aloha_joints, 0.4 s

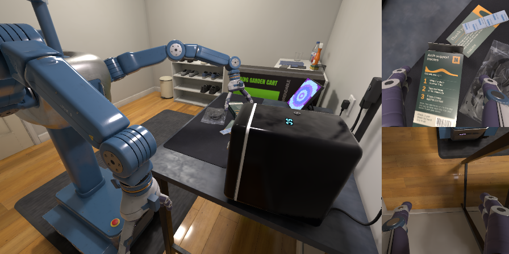R joints 124 0 65 0 -58 -90, 659 -225 43, 0 0 -100, 0 100 0, 126, tips 0 -75 146, 12 74 147, -12 74 147. L joints 115 41 38 9 -65 -5, 657 555 59, 33 -24 -91, -78 -62 -12, 126, tips 0 75 145, 12 -74 147, -12 -74 147. Torso joints 548. Camera 873 -387 464, -42 75 -50, 87 48 -1
[2.012, 0.712, 0.659, 0.149, -1.133, -0.087, 1.00, 0.000, 0.075, 0.145, 0.012, -0.074, 0.147, -0.012, -0.074, 0.147, 2.166, 0.000, 1.143, 0.000, -1.008, -1.571, 1.00, 0.000, -0.075, 0.146, 0.012, 0.074, 0.147, -0.012, 0.074, 0.147, 0.548]

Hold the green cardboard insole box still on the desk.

[1.973, 0.713, 0.680, 0.177, -1.073, -0.096, 1.00, 0.000, 0.075, 0.145, 0.012, -0.074, 0.147, -0.012, -0.074, 0.147, 2.166, 0.000, 1.143, 0.000, -1.007, -1.571, 1.00, 0.000, -0.075, 0.146, 0.012, 0.074, 0.147, -0.012, 0.074, 0.147, 0.548]
